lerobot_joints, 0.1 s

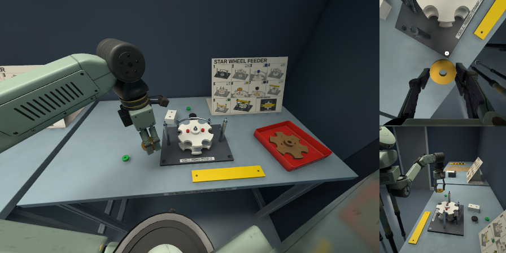R joints -67 112 57 126 53 100 11, 533 -30 139, 0 0 -100, -99 -16 0, 56. Torso joints 608. Base. Head -25 43. Camera 231 -35 462, 66 -31 -69, -43 -90 0
{"j1.pos": -66.7, "j2.pos": 111.8, "j3.pos": 57.5, "j4.pos": 126.0, "j5.pos": 52.8, "j6.pos": 100.5, "j7.pos": 11.4, "grip.pos": 47, "t1.pos": 607.9, "forward.pos": 0.0, "left.pos": 0.0, "turn_left.pos": 0.0, "pan.pos": -25.2, "tilt.pos": 43.4}

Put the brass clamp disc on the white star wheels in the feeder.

{"j1.pos": -57.5, "j2.pos": 116.6, "j3.pos": 57.0, "j4.pos": 119.6, "j5.pos": 50.0, "j6.pos": 101.5, "j7.pos": 6.4, "grip.pos": 39, "t1.pos": 608.2, "forward.pos": 0.0, "left.pos": 0.0, "turn_left.pos": 0.0, "pan.pos": -25.2, "tilt.pos": 43.4}
